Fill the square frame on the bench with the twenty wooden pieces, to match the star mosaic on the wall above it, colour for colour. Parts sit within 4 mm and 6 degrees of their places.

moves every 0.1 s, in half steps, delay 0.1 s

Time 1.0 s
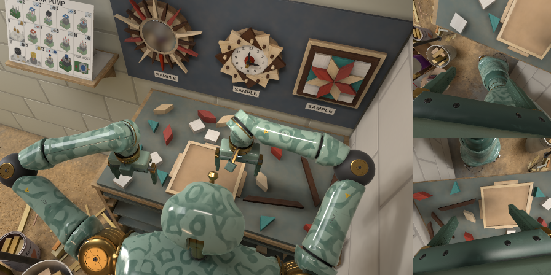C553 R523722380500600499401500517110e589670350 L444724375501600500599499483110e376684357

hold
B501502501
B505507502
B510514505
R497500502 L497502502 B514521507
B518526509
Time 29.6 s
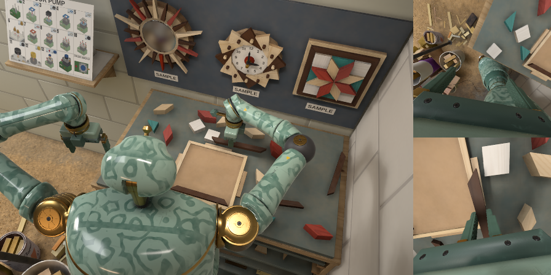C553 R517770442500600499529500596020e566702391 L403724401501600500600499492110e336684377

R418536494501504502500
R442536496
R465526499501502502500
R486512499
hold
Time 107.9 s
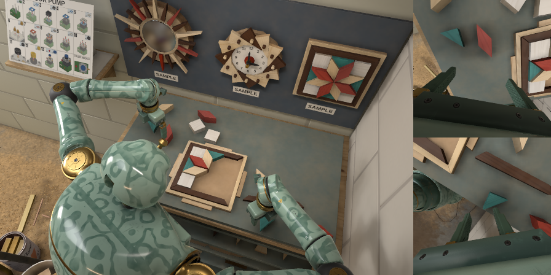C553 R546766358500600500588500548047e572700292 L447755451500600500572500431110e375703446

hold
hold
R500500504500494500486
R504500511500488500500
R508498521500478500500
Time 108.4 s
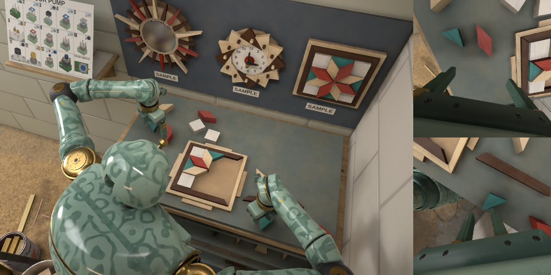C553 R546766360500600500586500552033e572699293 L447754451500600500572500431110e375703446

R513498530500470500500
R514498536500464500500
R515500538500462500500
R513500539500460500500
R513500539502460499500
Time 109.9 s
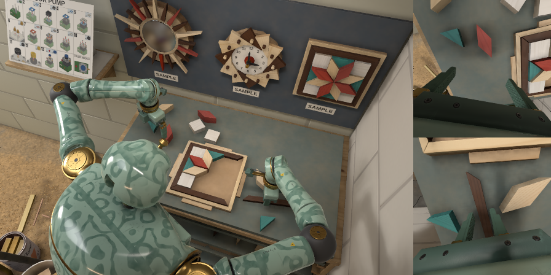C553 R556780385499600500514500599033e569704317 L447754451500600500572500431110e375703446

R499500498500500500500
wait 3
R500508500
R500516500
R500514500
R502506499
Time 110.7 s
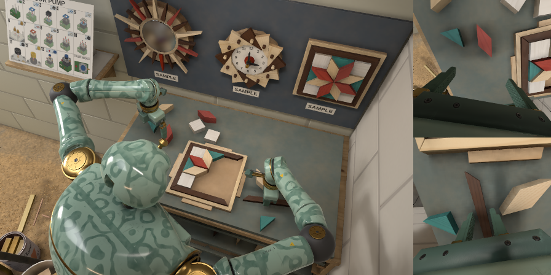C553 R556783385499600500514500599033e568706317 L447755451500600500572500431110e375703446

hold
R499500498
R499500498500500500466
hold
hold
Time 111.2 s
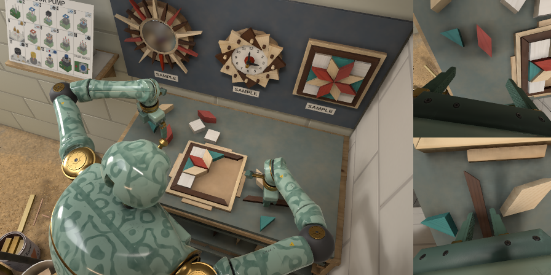C553 R556783385499600500514500599020e568706317 L447755451500600500572500431110e375703446

hold
R500496500
R497488499
R497476499
R497460499500498500500
R496450500500494500500
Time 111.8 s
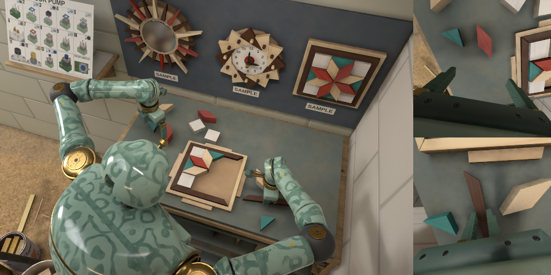C553 R556779385499600500513500599020e569703316 L447755451500600500572500431110e375703446

R489456504500486500500
R480472509500478500500
R475488512500470500500
R472496512500464500500
R470498513500462500500
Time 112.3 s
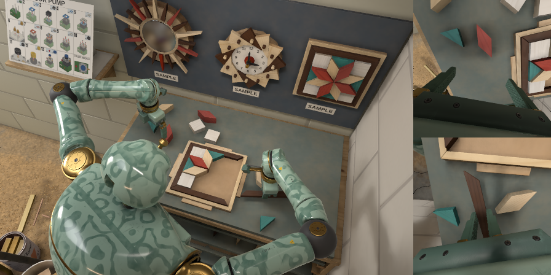C553 R552772387499600500495500600020e567699319 L447755451500600500572500431110e375703446

R470498513500464500500
R469498514500464500500
R470500513500462500500
R470500513500462500500
R470498513500464500500
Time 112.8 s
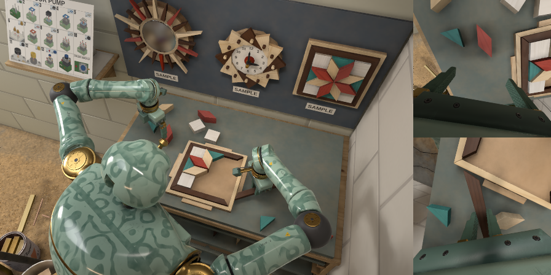C553 R543772391499600500458500591020e565698324 L447755451500600500572500431110e375703446

R469498514500464500500
R470500513500464500500
R470500513500462500500
R470498513500462500500
R470498513500464500500
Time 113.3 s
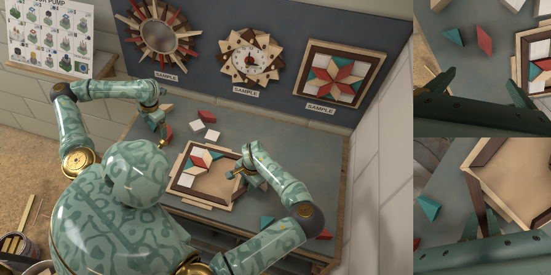C553 R536772394500600499432500573020e561697330 L447755451500600500572500431110e375703446

R470498513500464500500
R470500513501464502500
R470500513501464502500
R472502512502464499500
R474506511502468499500
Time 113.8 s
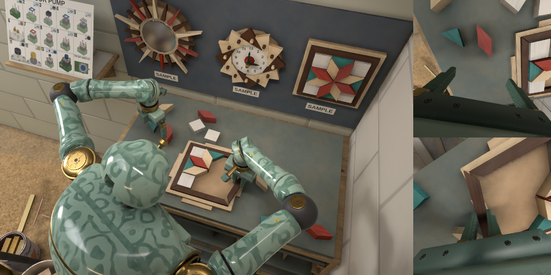C553 R528772398499600500412499547020e558696336 L447755451500600500572500431110e375703446

R479512508500476500500
R487516505500484500500
R494510501
R499502498500498500500
hold
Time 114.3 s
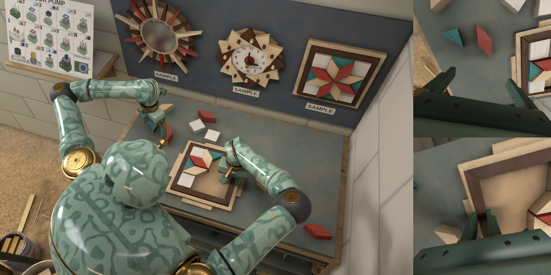C553 R524775399499600500405500531020e556698338 L447755451500600500572500431110e375703446

hold
R500504500
R500508500
R500510500
R499508498502498499500
R497508499
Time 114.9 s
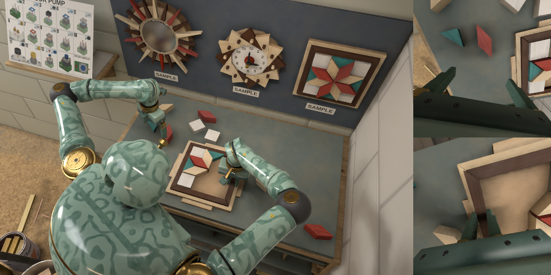C553 R525777399499600500405500531020e556699338 L447755451500600500572500431110e375703446

R496508500500500500500
R498508501
R500508500
R499508498
R501506497
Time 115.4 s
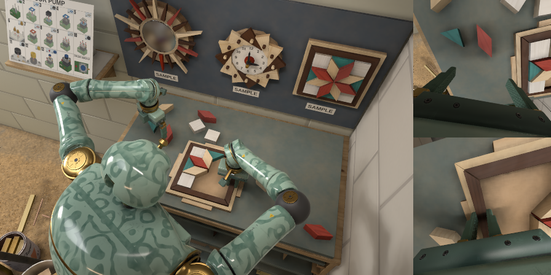C553 R524779400500600500405500531020e556700339 L447755451500600500572500431110e375703446

R502504499
hold
hold
hold
R500500500502500499510
hold
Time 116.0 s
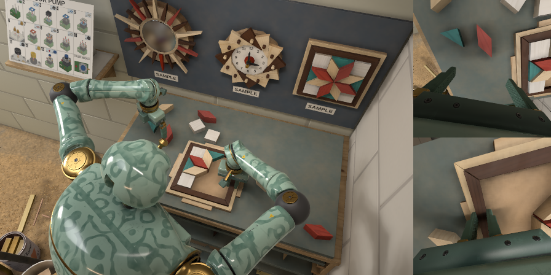C553 R524780399499600500405500531020e556701339 L447755451500600500572500431110e375703446

hold
R499500498500500500500
R499494498
R501484497
R505474493500504500500
R512470481500508500500
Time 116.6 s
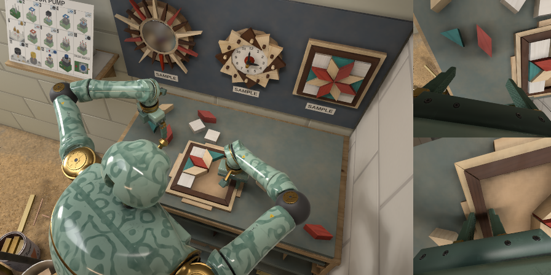C553 R525778399500600500405500531030e557699338 L447755451500600500572500431110e375703446

R526474464500516500500
R542486448500524500500
R552496433498532501521
R557500426498536501500
R561500421500538500500
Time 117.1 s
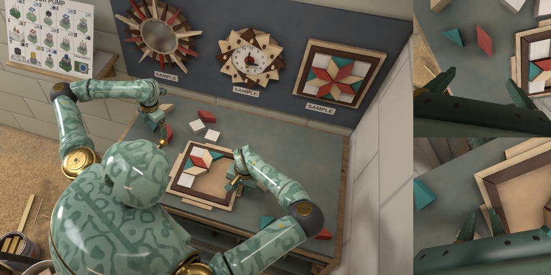C553 R534774387500600500414500550050e565696323 L447755451500600500572500431110e375703446

R562500420500538500500
R558502425498534501500
R552510433497532499500
R540516449499526498500
R527518466500516500500
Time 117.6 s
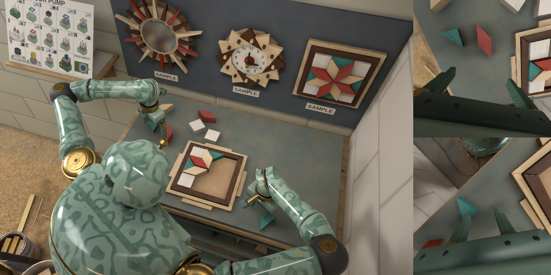C553 R549776368500600500434500575051e571697302 L447755451500600500572500431110e375703446

R514514480500508500500
hold
R501502497
hold
hold
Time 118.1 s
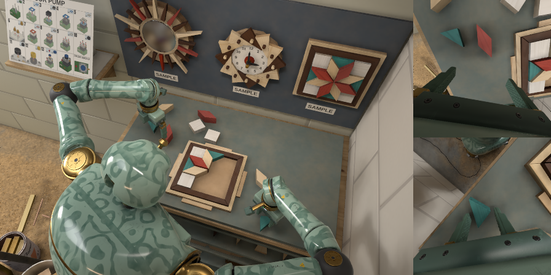C553 R552778364500600500438500578051e572699299 L447755451500600500572500431110e375703446

R500508500
R498516501498500501500
R498514501
R500506500
hold
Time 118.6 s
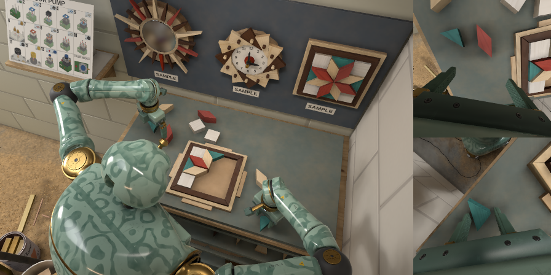C553 R552781365499600499438500578051e572700300 L447755451500600500572500431110e375703446

R499500498502500499460
R499500498500500500460
R499500498500500500460
R500498500
R500498500500500500460
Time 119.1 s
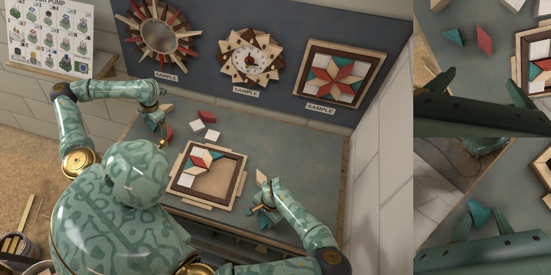C553 R552781364499600500438500578037e572700300 L447755451500600500572500431110e375703446

R500498500500500500490
R500498500500500500490
R498490501500500500490
R495480503500498500500
R487464514500494500500
R478452529500488500500
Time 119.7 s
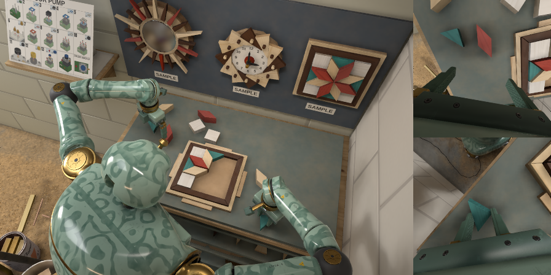C553 R551778365499600499437500578037e572698301 L447755451500600500572500431110e375703446

R462456547500482500500
R453470562500476500500
R444484571500472500500
R441494578500472500500
R438498580502470499500
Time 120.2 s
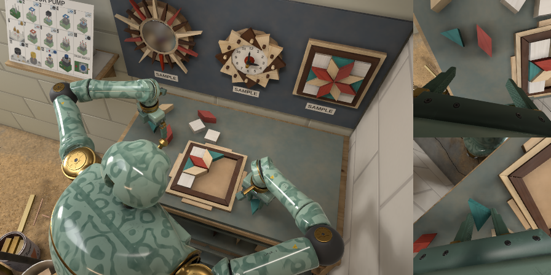C553 R540770380500600499423500564037e566694319 L447755451500600500572500431110e375703446

R438500580503470501500
R439500579503470501500
R443500577501470502500
R448504567500474500500
R458508554502478499500
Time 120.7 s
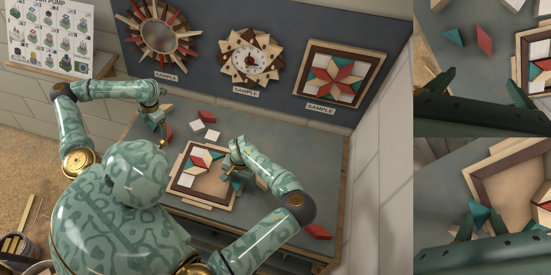C553 R524770401499600499409500541037e554695340 L447755451500600500572500431110e375703446

R472512539502484499500
R483514523503490501500
R492510509
hold
hold
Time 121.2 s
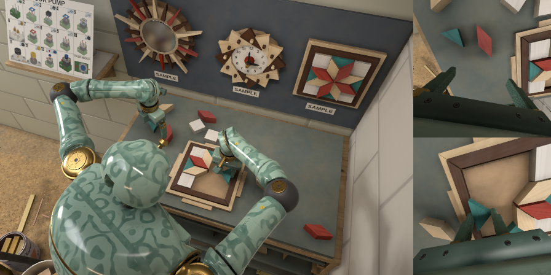C553 R519773409499600500405499531037e549698346 L447755451500600500572500431110e375703446

hold
R501502497
R501506497
R501508497
R500510500
R502516499
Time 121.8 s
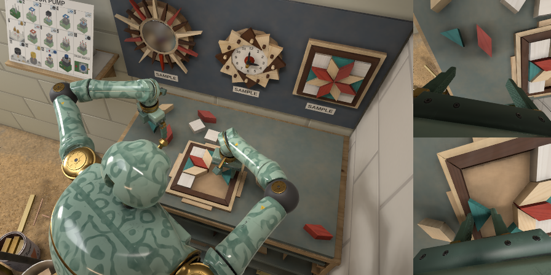C553 R519775408499600500405499531037e550699346 L447755451500600500572500431110e375703446

R503520498
R503514498
R499506498
hold
R499500498
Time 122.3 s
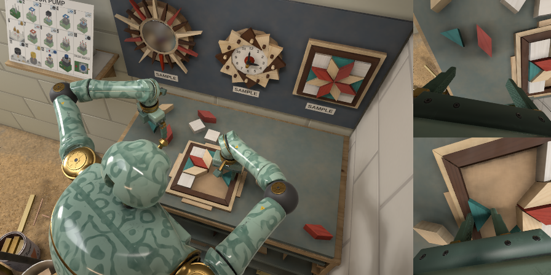C553 R519778408499600500405499531037e550701346 L447755451500600500572500431110e375703446

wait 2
R500500500500500500510 L506498503500502500460
R500498500 L518498511500504500460
R500490500 L535500521500506500469
R503478498 L550500531500510500500
R513460495500504500500 L565498541500514500500
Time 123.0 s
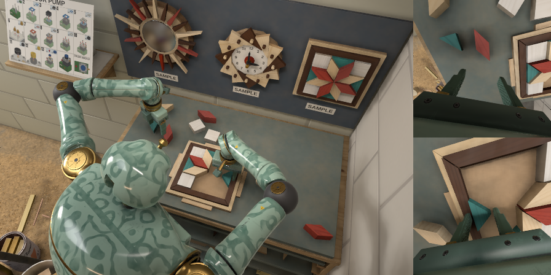C553 R519776408499600500405499531047e550699346 L454755455500600499569500427067e382703449

R526446489500510500500 L577498550502516499500
R546450483500516500500 L584506553502518499500
R565462476500522500500 L587516554502518499500
R583480471500528500500 L587534554502518499500
R592492468500532500500 L581548553502516499500
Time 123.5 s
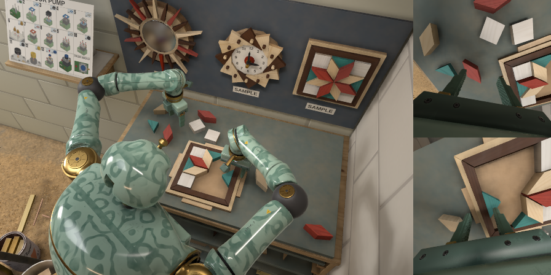C553 R531766404499600500410499544047e556693337 L473757468500600499558500419067e405704453

R596498466500534500500 L571554547502514499500
R596498466500532500500 L559552538501512497500
R596498466499532498500 L540540525502510496500
R594500467499532498500 L525524516503506498500
R582500469500530500500 L511510507
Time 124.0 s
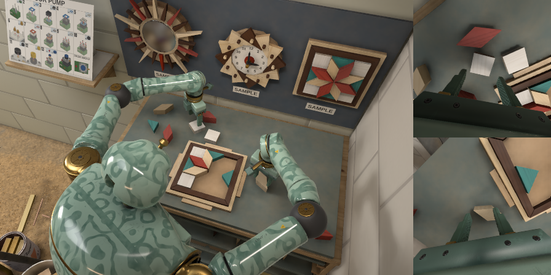C553 R557766396500600500427500569047e564694324 L488770478500600499548499412067e421711453

R568500474500524500500
R547498482499516498500
R528498488499510498500
hold
hold
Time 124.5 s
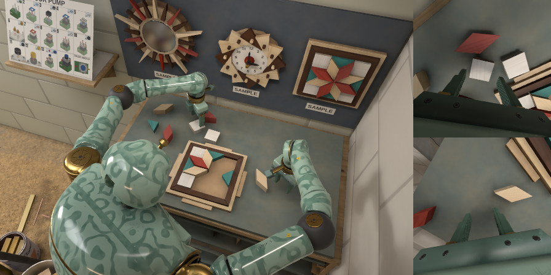C553 R570766391500600500440500580047e566694320 L489771478500600500548500412067e422712452

hold
R500498500
hold
hold
L500496500
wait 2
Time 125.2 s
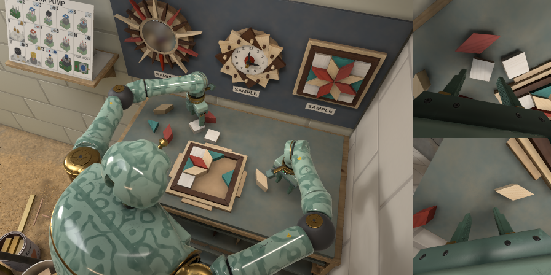C553 R571766391500600500440500580047e566694320 L489770478500600500548500412067e422712452

hold
L497516499
L496532500498500501500
L496538500
L499536498
L499528498
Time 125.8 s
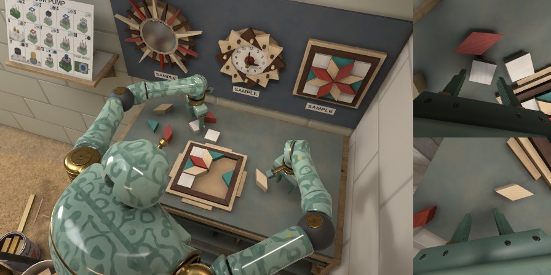C553 R570766391500600500440500580047e566694320 L488777479499600499548500412067e422715452

L499520498
L500510500
hold
L499500498
L497500499500500500460
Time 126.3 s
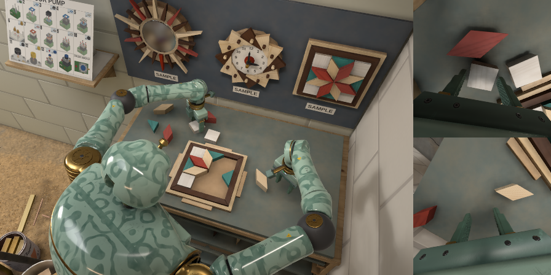C553 R570766391500600500440500580047e566694320 L488781479499600499548500412067e422717452

L497500499500500500460
L500498500500500500490
L500498500500500500490
L499498498500500500490
hold
hold
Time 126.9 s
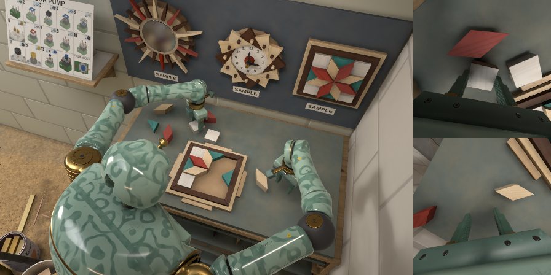C553 R570766391500600500440500580047e566694320 L488781479499600499548500412054e422717452

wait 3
L499488498
L500474496
L504450484500504500500
L510432464500510500500
L517434437500518500500
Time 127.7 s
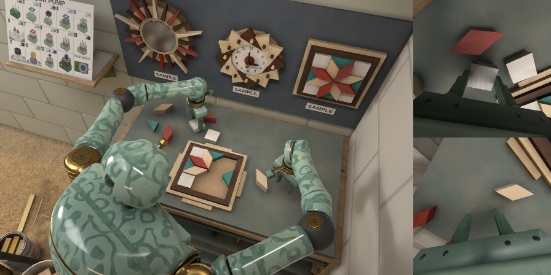C553 R570766391500600500440500580047e566694320 L489771475500600500545500411054e421712452

L521450416500524500500
L525470400500528500500
L528486392498530501500e523482496
L530498388498530501500
L530498388498530501500
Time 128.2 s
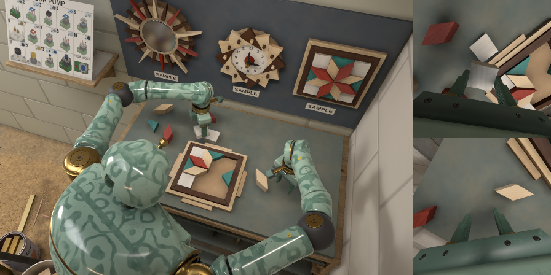C553 R570766391500600500440500580047e566694320 L497764450500600500522500402054e425707452

L528500389498532501500
L528498389498532501500
L528500389500530500500
L530500388499530498500
L528500389499532498500
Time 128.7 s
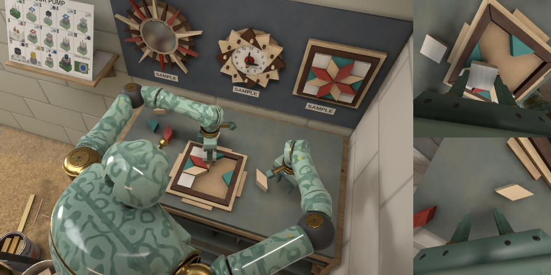C553 R570766391500600500440500580047e566694320 L504764424499600500497500400054e439706447

L528502392498530501500
L525512403498526501500
L521524416500524500500
L514528441499518498500
L510524464499510498500
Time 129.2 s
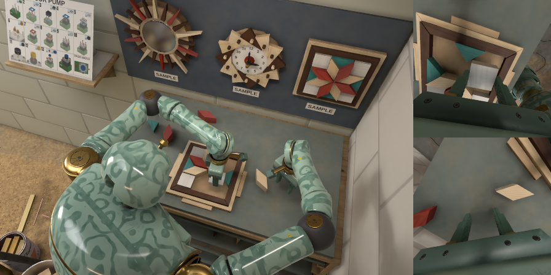C553 R571766391500600500440500580047e566694320 L511768398499600500472500404054e454709439

L504512484
L500504496
hold
hold
L500502500501500502500
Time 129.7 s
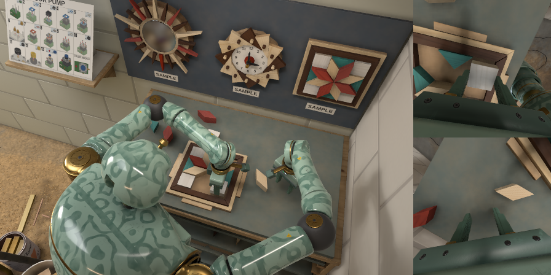C553 R570766391500600500440500580047e566694320 L512771395499600500469500405054e455710438

L502508499
L501510497
L499510498
L500508500e500514500
L501506502
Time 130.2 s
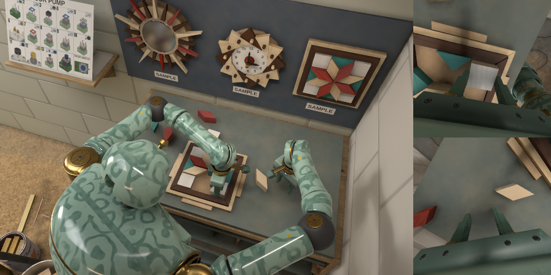C553 R570766391500600500440500580047e566694320 L512773395499600500469500405054e456712438

L501508502
L500510500
L500516496
L500518493
L500514496
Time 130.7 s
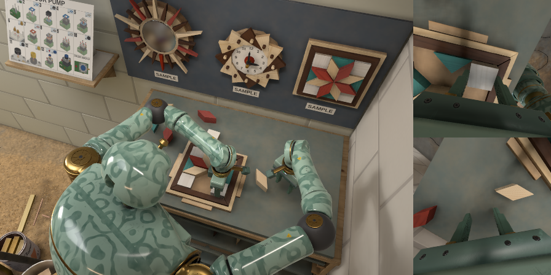C553 R570766391500600500440500580047e566694320 L513776395498600500469500405054e456715437

L499506498
L500502500
hold
hold
L500502500501498502510
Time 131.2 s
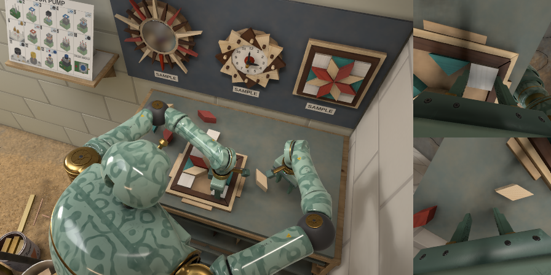C553 R570766391500600500440500580047e566694320 L513778395499600500469500405054e456716437

hold
L500498500500500500500
L497486499
L497476502
L497464515
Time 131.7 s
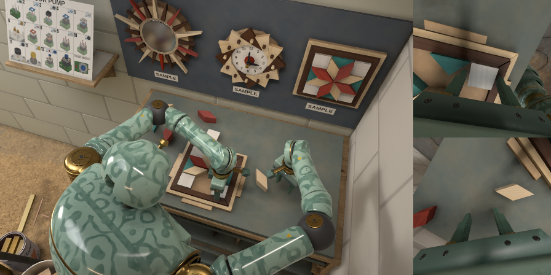C553 R570766391500600500440500580047e566694320 L513776395498600500470500405064e456714437

L497456532
L494466554500502500500
L493482576500502500503
L491494593500502500500
L490498603500502500500
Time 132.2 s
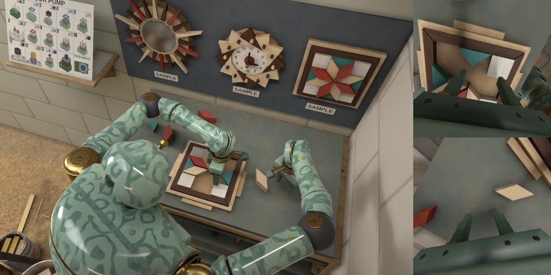C553 R571766391500600500440500580047e566694320 L511769411499600500469499405067e448710443

L487500606500504500500
L487500606
L490498607502502499500
L489500605502502499500
L489502605502504499500
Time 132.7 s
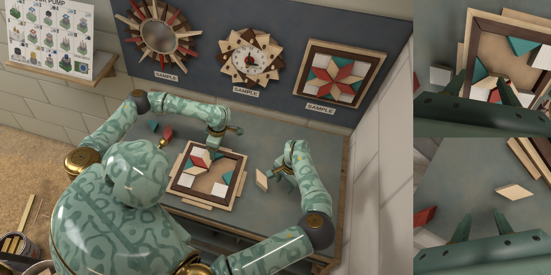C553 R571766391500600500440500580047e566694320 L508769442499600499466499406067e437713448

L490508603
L491522593502502499500
L492534578
L495532556
L498522533
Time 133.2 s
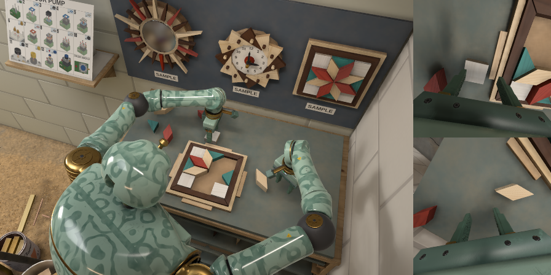C553 R570766391500600500440500580047e566694320 L505775462499600499464499407067e435718448

L501512513
hold
hold
hold
hold
hold
